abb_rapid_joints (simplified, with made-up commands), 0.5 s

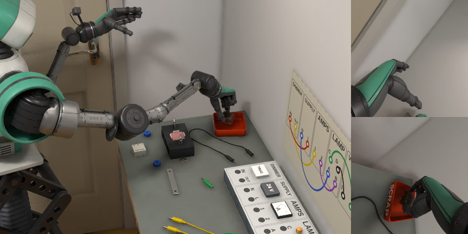R joints 68 12 -44 43 38 -54 -24, 735 -156 55, 20 -29 -94, 80 61 -2, 22, tips 15 22 124, 15 72 125, 6 45 62, -10 43 56, -22 42 51. L joints 14 -10 -8 138 -2 -52 67, 522 112 362, 74 -67 -8, -66 -70 -27, 96, tips 15 12 123, 21 -106 124, 4 -106 125, -13 -107 122, -28 -104 102. Torso joints 283. Camera -300 -1540 1242, 42 70 -57, 86 -51 0
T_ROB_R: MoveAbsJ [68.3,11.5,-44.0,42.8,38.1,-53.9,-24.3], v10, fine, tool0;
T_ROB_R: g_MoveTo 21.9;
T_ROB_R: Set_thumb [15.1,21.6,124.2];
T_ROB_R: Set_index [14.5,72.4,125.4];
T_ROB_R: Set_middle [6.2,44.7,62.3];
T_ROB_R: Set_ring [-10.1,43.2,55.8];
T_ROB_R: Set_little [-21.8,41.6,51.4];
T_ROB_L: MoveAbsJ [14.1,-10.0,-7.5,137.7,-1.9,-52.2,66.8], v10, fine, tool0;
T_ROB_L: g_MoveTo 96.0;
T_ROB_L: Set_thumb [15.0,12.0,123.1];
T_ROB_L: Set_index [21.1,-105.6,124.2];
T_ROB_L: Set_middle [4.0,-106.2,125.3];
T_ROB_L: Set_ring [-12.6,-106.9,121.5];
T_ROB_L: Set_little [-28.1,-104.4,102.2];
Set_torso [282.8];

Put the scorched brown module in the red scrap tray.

T_ROB_R: MoveAbsJ [67.0,10.3,-44.2,39.9,37.7,-50.4,-25.0], v50, fine, tool0;
T_ROB_R: g_MoveTo 7.0;
T_ROB_R: Set_thumb [15.1,38.6,120.2];
T_ROB_R: Set_index [17.5,56.4,121.4];
T_ROB_R: Set_middle [6.2,44.7,62.2];
T_ROB_R: Set_ring [-10.3,43.5,55.6];
T_ROB_R: Set_little [-21.1,40.7,52.2];
